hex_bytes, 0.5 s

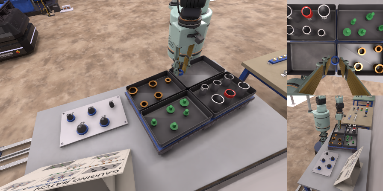R 165 478 570, 0 100 1, -94 0 -33, 37. Base. Camera 666, -6 77 64, 100 7 0

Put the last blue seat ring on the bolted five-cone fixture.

772DDD87483F815814FF1800800800
